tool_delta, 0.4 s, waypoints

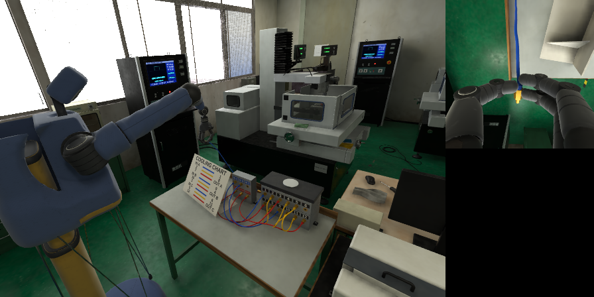R -169 633 1603, 1 100 3, -71 3 -71, 3, tips 0 -14 159, 15 8 160, -15 14 161. Base. Camera 1787, -3 40 92, 100 7 0

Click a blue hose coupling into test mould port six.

R525484403503500508497t500512493i500493496m500488494 B500500500
